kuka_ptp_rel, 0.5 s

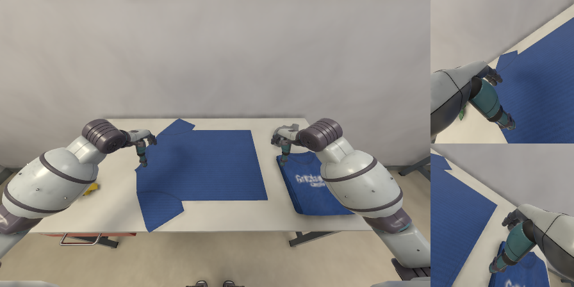R joints 27 45 -12 126 32 -86 33, 592 -304 960, -1 0 -100, 100 0 -1, 109, tips 22 -7 153, 30 122 155, 6 123 154. L joints 28 54 -16 127 36 -80 39, 585 315 964, 0 0 -100, -100 1 0, 109, tips 22 7 153, 30 -122 155, 6 -123 154. Torso joints 524. Base. Head 0 48. Camera 160 0 1497, 67 0 -74, 0 -100 0

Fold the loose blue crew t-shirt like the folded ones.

R: PTP_REL {A1 9.21, A2 -5.61, A3 -6.13, A4 -10.32, A5 -2.86, A6 0.98, A7 -2.77}
R: GRIP(69.7)
R: SET_thumb({thumb_x 0.2, thumb_y 17.7, thumb_z 0.0})
R: SET_index({index_x -0.1, index_y -17.8, index_z 0.2})
R: SET_middle({middle_x 0.1, middle_y -17.7, middle_z 0.0})
L: PTP_REL {A1 13.19, A2 -9.34, A3 -7.26, A4 -15.23, A5 -2.79, A6 0.10, A7 -5.88}
L: GRIP(69.8)
L: SET_thumb({thumb_x 0.2, thumb_y -17.2, thumb_z 0.0})
L: SET_index({index_x -0.1, index_y 17.7, index_z 0.2})
L: SET_middle({middle_x 0.1, middle_y 17.7, middle_z 0.0})
